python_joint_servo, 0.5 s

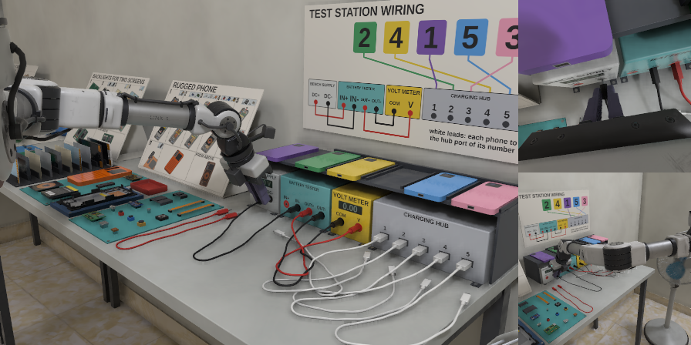R joints -48 88 99 81 -79 -52 -21, 927 46 42, 47 -15 -87, -29 -96 0, 11. Torso joints 636. Camera -11 -479 407, 84 47 -27, 49 -87 -1
arm.servo_j([-0.838, 1.531, 1.734, 1.415, -1.381, -0.912, -0.358])
arm.gripper.move(0.011)
torso.move(0.636)

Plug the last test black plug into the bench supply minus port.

arm.servo_j([-0.800, 1.522, 1.723, 1.357, -1.390, -0.914, -0.333])
arm.gripper.move(0.000)
